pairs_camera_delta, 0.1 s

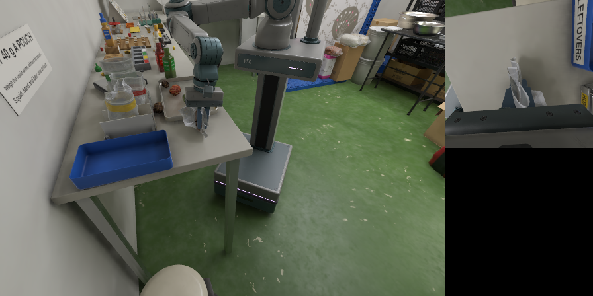R -67 -77 670, -11 82 56, -96 6 -28, 8. Base. Camera 1236, 0 -75 -66

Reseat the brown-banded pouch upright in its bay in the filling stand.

position x=+0 y=+1 z=+1 rotation rx=+0.1 ry=+0.1 rz=+0.0 grip=-1 | base forward=+0 left=+0 turn_left=+0.0
